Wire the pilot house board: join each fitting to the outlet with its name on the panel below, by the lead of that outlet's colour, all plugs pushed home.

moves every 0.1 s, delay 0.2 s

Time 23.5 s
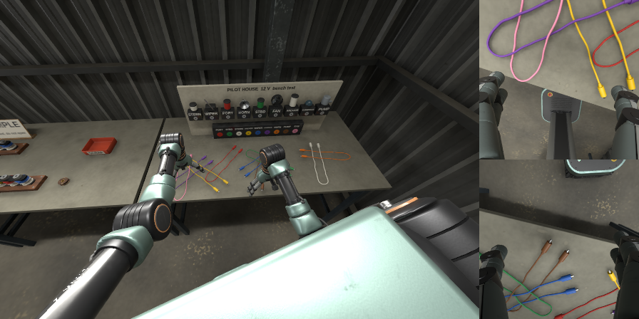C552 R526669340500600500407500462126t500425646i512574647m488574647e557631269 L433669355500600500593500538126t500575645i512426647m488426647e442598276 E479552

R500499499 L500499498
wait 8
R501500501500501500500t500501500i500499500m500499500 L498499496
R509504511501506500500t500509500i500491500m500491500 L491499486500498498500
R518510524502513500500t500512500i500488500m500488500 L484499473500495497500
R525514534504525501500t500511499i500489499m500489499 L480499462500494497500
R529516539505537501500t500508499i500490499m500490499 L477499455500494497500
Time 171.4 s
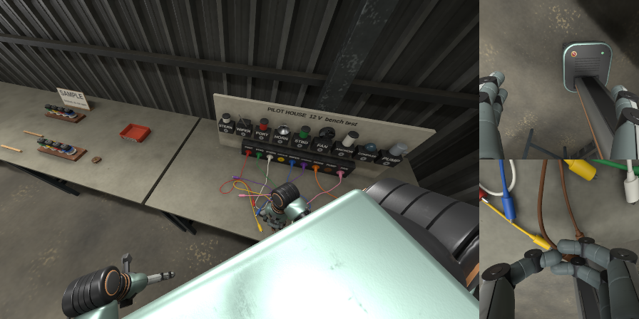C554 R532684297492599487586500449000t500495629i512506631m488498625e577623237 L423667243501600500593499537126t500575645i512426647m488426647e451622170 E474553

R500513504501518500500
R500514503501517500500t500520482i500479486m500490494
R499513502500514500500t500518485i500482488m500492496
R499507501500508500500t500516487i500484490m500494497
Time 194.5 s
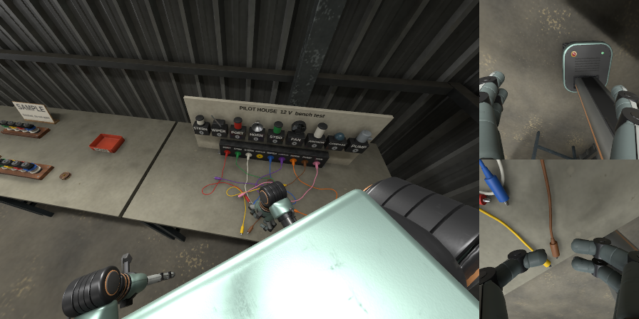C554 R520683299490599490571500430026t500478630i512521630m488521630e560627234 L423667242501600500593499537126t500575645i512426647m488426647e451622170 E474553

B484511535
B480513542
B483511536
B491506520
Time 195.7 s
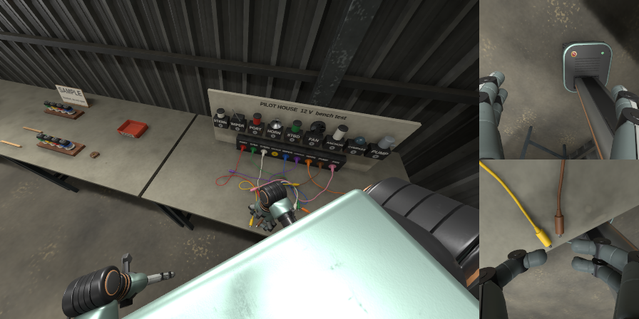C554 R520683299490599490571500430026t500478630i512521630m488521630e560627234 L423667242501600500593499537126t500575645i512426647m488426647e451622169 E474553

hold
R503509504
R506519506
R507526507500501499500
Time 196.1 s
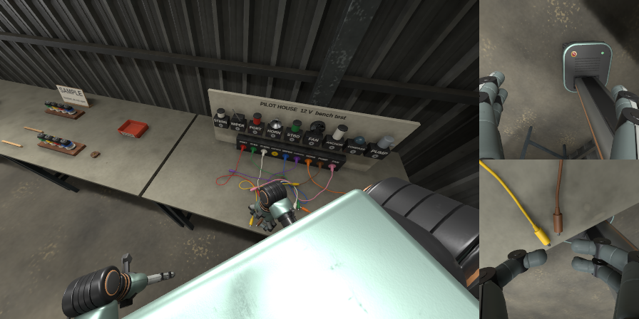C554 R520683300490599490571500430026t500478630i512521630m488521630e560627234 L423667242501600500593499537126t500575645i512426647m488426647e451622169 E474553

R507529506
R504526504
R502521501
R500513500
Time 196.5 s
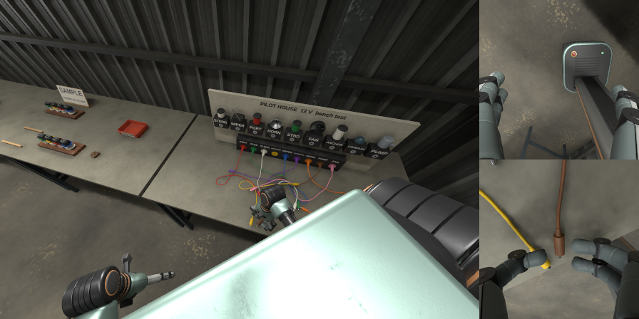C554 R522695302491599490571499429026t500478630i512521630m488521630e563627238 L423667243501600500593499537126t500575645i512426647m488426647e451622170 E474553

R500507499t500504500i500496500m500496500
R500503500i500495500
Rt500504500i500495500m500496500
Rt500503500i500496501m500496501
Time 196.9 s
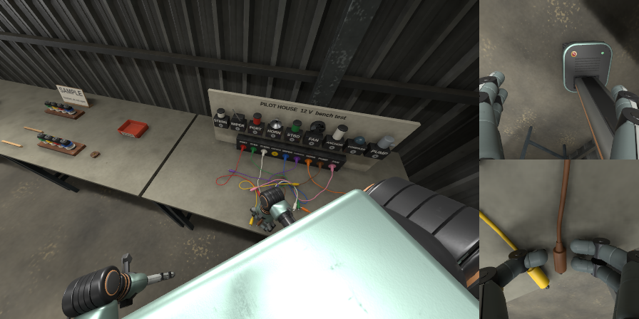C554 R522700303491599490571499429023t500480630i512519630m488520630e563628239 L423667242501600500593499537126t500575645i512426647m488426647e451622170 E474553

Rt500503500i500496501m500496501
Rt500503500i500496501m500495500
Rt500504500i500495501m500495500
Rt500504500i500495501m500495500
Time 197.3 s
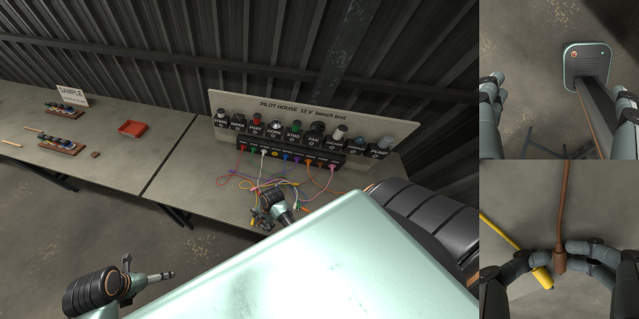C554 R522700303491599490571500429014t500484630i512514630m488515631e563628239 L423667243501600500593499537126t500575645i512426647m488426647e451622170 E474553

Rt500499499i500498500m500500499
Rt500509494i500492496m500491495
Rt500519487i500485491m500484490
Rt500525481i500480486m500479486
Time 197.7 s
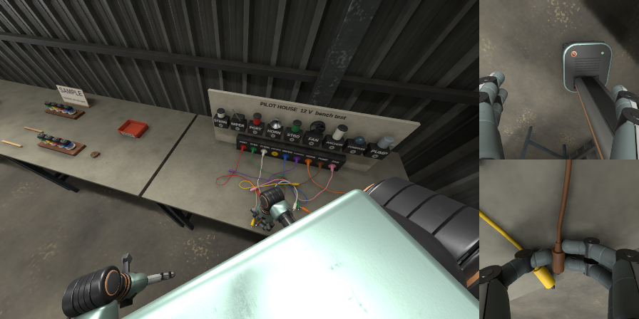C554 R522700303491599490571500429010t500484630i512511631m488512631e563628239 L423667243501600500593499537126t500575645i512426647m488426647e451622170 E474553

R500499499
R500496499m500479487
R500491499i500480487
R500485500t500523482
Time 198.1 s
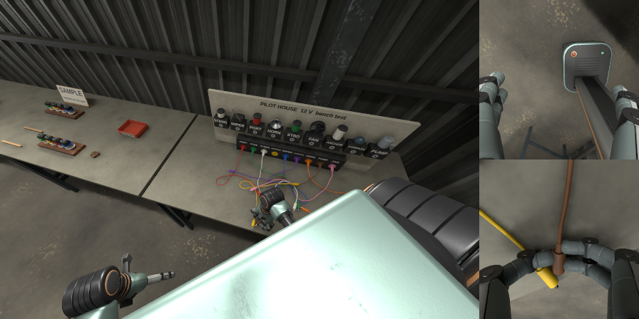C554 R522700303491599490571499429006t500488628i512510630m488511630e563628239 L423667242501600500593499537126t500575645i512426647m488426647e451622170 E474553

R500480500500499500500
R501472501500494500500
R503466504500486500500
R509466514500474500500
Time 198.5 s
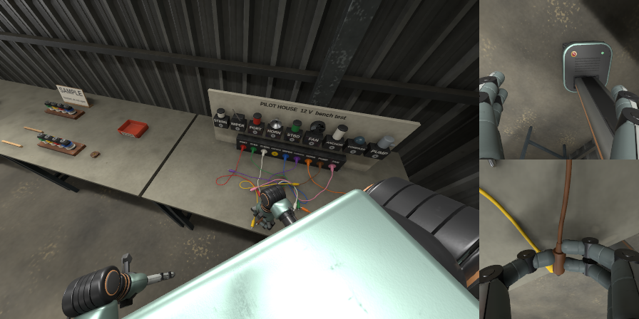C554 R522693303491599490572499430006t500488629i512510630m488511630e564627238 L423667242501600500593499537126t500575645i512426647m488426647e451622170 E474553

R516470524500463500500
R520477528500459500500
R520483529500457500500
R519486527500457500500
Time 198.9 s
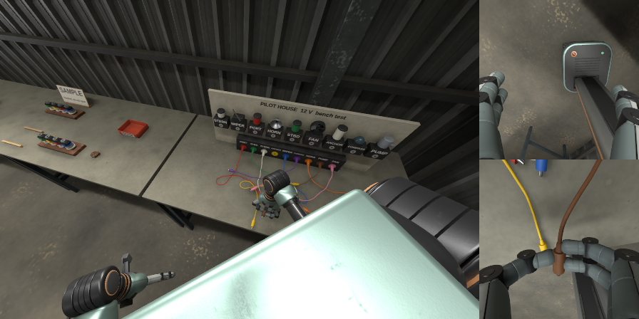C554 R527679310496599488594500466006t500488629i512510630m488511630e569628247 L423667243501600500593499537126t500575645i512426647m488426647e451622170 E474553

R518487525500457500500
R517487524501456500500
R516488522501457501500
R515489521501458501500
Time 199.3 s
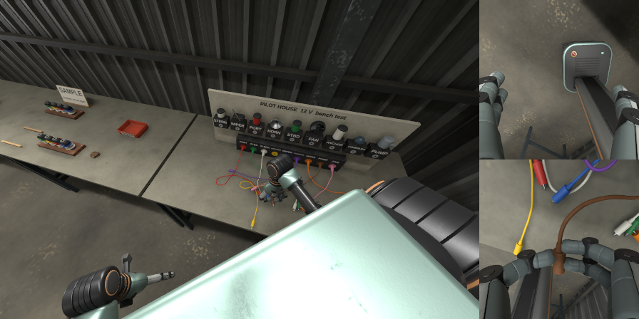C554 R535674321504599487596500529006t500488629i512510630m488511630e575628262 L423667242501600500593499537126t500575645i512426647m488426647e451622169 E474553

R515488522501456500500
R515488521500456500500
R515489521500457499500
R515489521500457499500
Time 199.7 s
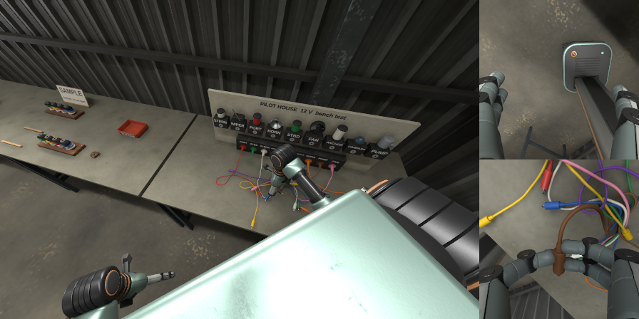C554 R541669331510599493560500580006t500488629i512510630m488511630e580625270 L423667242501600500593499537126t500575645i512426647m488426647e451622169 E474553

R516488520500456500500
R516488521500456500500
R516488521500456500500
R516488521500457500500
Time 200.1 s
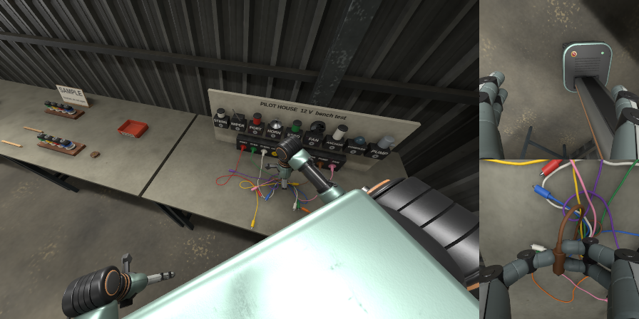C554 R548664341513599500500500600006t500488629i512510630m488511630e587621278 L423667242501600500593499537126t500575645i512426647m488426647e451622169 E474553

R517488522500457501500
R517488522500458501500
R518487524500457500500
R518486525500457500500
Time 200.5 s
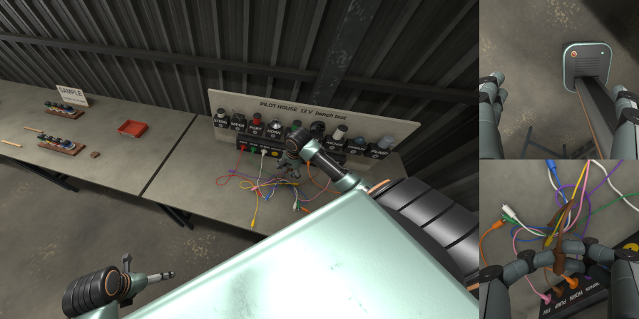C554 R555659351510599507440500580006t500488629i512510630m488511630e598611284 L423667242501600500593499537126t500575645i512426647m488426647e451622169 E474553

R520485527500457500500
R521484528500459500500
R521484528500462501500
R517486524501471501500
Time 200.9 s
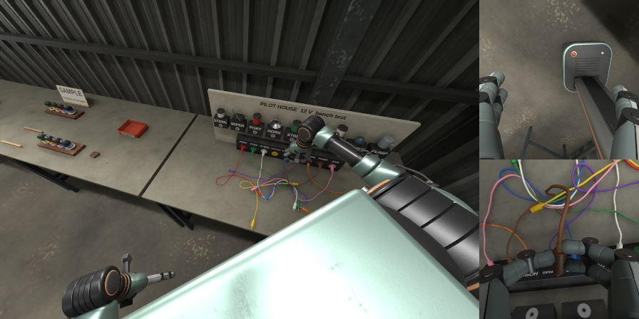C554 R563654362504599511405500530006t500488629i512510630m488511630e608597292 L423667242501600500593499537126t500575645i512426647m488426647e451622169 E474553

R513489519501480500500
R507493510500489499500
hold
hold
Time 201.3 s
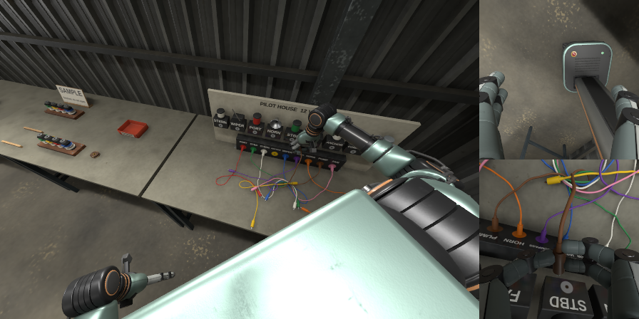C554 R570649372499599512400500492006t500488629i512510630m488511630e611589296 L423667242501600500593499537126t500575645i512426647m488426647e451622169 E474553

R500499498501500500500
R500499498
hold
hold
